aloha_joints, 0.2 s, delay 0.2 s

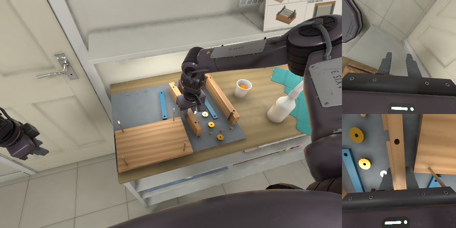R joints 96 33 -124 83 -60 8 133, 532 -221 51, 0 0 -100, -13 99 0, 26. L joints 105 69 -113 111 -72 -5 70, 469 329 150, 18 0 -98, 85 50 15, 32. Torso joints 818. Base. Head -16 54. Camera 127 -19 660, 56 -16 -81, -28 -96 0
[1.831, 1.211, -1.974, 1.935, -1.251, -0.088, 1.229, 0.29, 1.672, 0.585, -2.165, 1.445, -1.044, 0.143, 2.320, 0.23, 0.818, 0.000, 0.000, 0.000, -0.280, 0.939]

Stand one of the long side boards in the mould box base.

[1.825, 1.213, -1.978, 1.936, -1.242, -0.094, 1.227, 0.29, 1.715, 0.593, -2.173, 1.476, -1.062, 0.161, 2.335, 0.00, 0.822, 0.000, 0.000, 0.000, -0.280, 0.939]
